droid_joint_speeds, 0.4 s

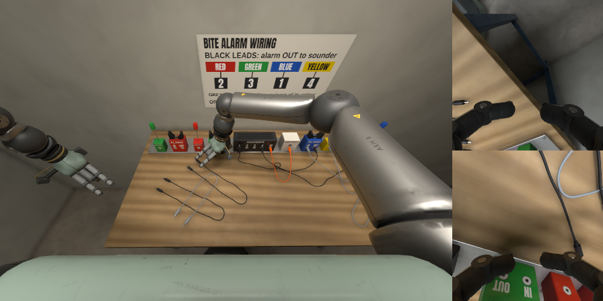R joints 88 8 -103 78 -68 -3 40, 572 39 68, 10 13 -99, -50 86 6, 24, tips 0 -22 129, 23 103 129, 0 20 130, -23 103 129. L joints 107 87 -112 100 -79 6 -27, 428 521 127, 8 -13 -99, 64 77 -5, 24, tips 0 22 129, 23 -101 131, 0 -20 131, -23 -102 130. Torso joints 795. Base. Head 0 52. Camera 131 3 665, 62 0 -79, 0 -100 0

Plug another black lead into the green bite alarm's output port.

[-0.09, -0.55, -0.05, -0.58, 0.08, 0.05, -0.21, 0.81, 0.000, 0.000, 0.000, 0.000, 0.000, 0.000, 0.000, 0.000, 0.000, 0.000, 0.000, 0.000, 0.00, 0.00, 0.00, 0.01, 0.00, 0.00, 0.01, 0.81, 0.000, 0.000, 0.000, 0.000, 0.000, 0.000, 0.000, 0.000, 0.000, 0.000, 0.000, 0.000, 0.000, 0.000, 0.000, 0.000, 0.00, 0.00]
